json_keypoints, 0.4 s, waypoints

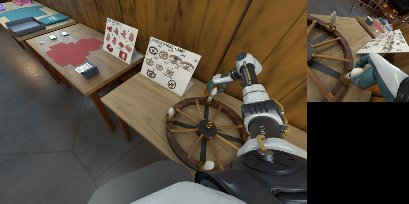R 446 -569 930, -1 1 -100, 67 75 0, 27, tips 15 23 124, 24 66 126, 6 65 125, -11 43 56, -22 42 50. Base. Camera 67 -32 1503, 58 -21 -78, -34 -94 0
{"arm": {"points": [447.5, -570.0, 1049.8, 430.6, -586.8, 929.8, 462.0, -551.6, 929.8], "thumb": [15.3, 23.4, 124.4], "index": [24.0, 65.7, 125.7], "middle": [6.1, 65.5, 125.3], "ring": [-10.5, 43.3, 55.5], "little": [-21.8, 41.8, 50.5]}, "base": [0.0, 0.0, 0.000]}

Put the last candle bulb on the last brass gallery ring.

{"arm": {"points": [447.5, -570.3, 1039.1, 434.8, -581.5, 919.2, 456.6, -557.2, 919.1], "thumb": [16.7, 35.6, 122.1], "index": [22.8, 57.8, 123.7], "middle": [6.0, 60.6, 123.3], "ring": [-10.8, 43.7, 55.3], "little": [-21.4, 41.7, 50.4]}, "base": [0.1, 0.1, 0.000]}
